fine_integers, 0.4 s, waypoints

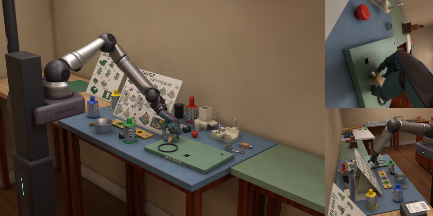R 476 -306 917, -45 -29 -84, 52 -85 2, 20, tips 15 22 124, 15 72 126, 6 44 74, -10 40 66, -22 39 60. Base. Camera -938 -1719 1759, 66 68 -32, 72 -69 0
47558,-30555,91705,27612,7694,-7969,2047,1463,2225,12407,1528,7186,12568,604,4359,7386,-959,4016,6624,-2158,3910,5967,0,0,0

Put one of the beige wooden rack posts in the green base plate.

47947,-30265,91682,27244,8263,-8500,2007,1480,2143,12411,1519,7136,12566,603,4368,7396,-959,4016,6635,-2142,3906,5941,1,-3,-2
